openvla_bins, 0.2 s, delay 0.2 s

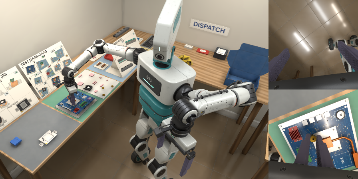R -438 91 1547, -6 77 63, -53 -56 63, 16. L 142 265 836, -5 77 64, -54 -56 63, 128. Base. Camera 1146, 5 -77 -64

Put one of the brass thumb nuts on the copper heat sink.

128 130 129 128 128 128 1 128 128 128 128 128 128 255 128 128 128
